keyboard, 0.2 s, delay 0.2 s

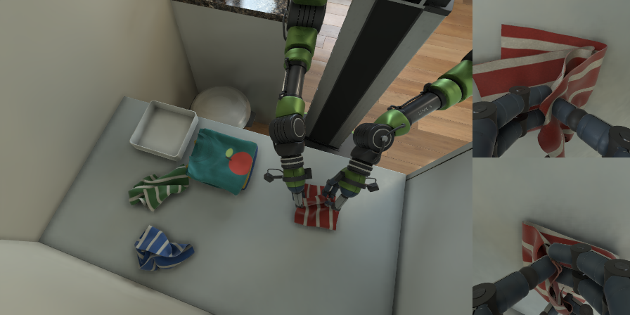R 155 767 166, 24 90 -37, 5 37 93, 0, tips 0 -4 141, 12 6 144, -12 7 144. L 246 780 162, -32 90 -30, -17 -36 -92, 0, tips 0 8 142, 12 -8 144, -12 -9 144. Base. Camera 831, -5 93 37, 100 5 0

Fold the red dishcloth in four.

R> a2 r3 s20 i4 q2 L> a3 r5 s22 i4 l1
